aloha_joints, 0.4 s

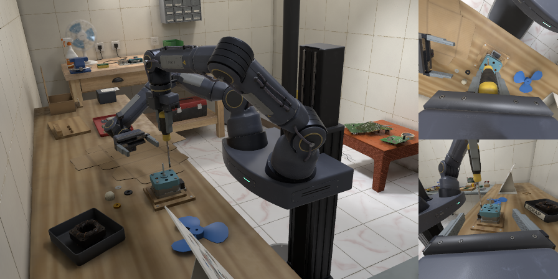R joints 45 62 33 74 22 92 54, 469 -198 131, -26 96 -7, 97 26 0, 110. L joints -15 48 49 83 -45 85 -84, 406 -77 236, 0 0 -100, -42 91 0, 29. Torso joints 501. Base. Camera 698 995 640, -36 -85 -38, -91 40 -5
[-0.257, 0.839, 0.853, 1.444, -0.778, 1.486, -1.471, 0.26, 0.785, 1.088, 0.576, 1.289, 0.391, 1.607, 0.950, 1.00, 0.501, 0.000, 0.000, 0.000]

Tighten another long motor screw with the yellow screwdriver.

[-0.364, 0.760, 0.645, 1.455, -0.642, 1.403, -0.583, 0.00, 0.785, 1.088, 0.576, 1.288, 0.391, 1.606, 0.950, 1.00, 0.501, 0.000, 0.000, 0.000]
